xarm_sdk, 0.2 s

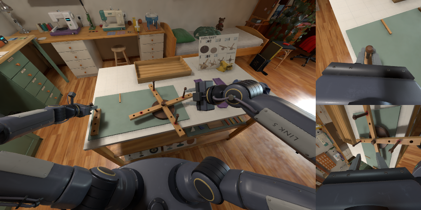R 372 -178 268, 62 34 -70, -74 -3 -67, 46. L 508 384 78, 69 -25 -68, -34 -94 0, 20. Base. Camera 47 -6 633, 62 -5 -78, -8 -100 0
right.set_servo_cartesian([372.1, -178.2, 268.1, -136.3, 13.6, -74.9])
right.set_gripper_position(352)
left.set_servo_cartesian([507.8, 384.0, 77.8, 179.9, -47.3, -20.0])
left.set_gripper_position(151)
base.move(0.0, 0.0, 0.0)

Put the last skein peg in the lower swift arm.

right.set_servo_cartesian([372.0, -178.2, 268.1, -136.2, 13.6, -74.9])
left.set_servo_cartesian([507.8, 384.1, 77.9, 179.9, -47.2, -20.0])
left.set_gripper_position(0)
base.move(0.0, -0.1, 0.0)
